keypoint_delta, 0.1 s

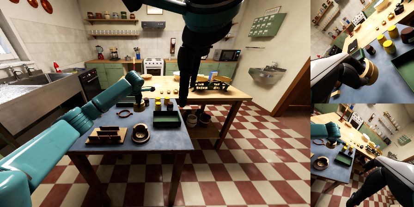R 74 98 230, 0 100 0, 36 0 93, 96, tips 15 -12 123, 21 106 124, 4 106 125. L -105 344 564, 0 100 1, 25 0 -97, 8, tips 15 -35 124, 24 -58 125, 7 -58 125. Camera 474, 0 51 86, 100 0 0

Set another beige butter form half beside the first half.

R500500500 L501488465495500507505500493t501490497i499505498m500505498
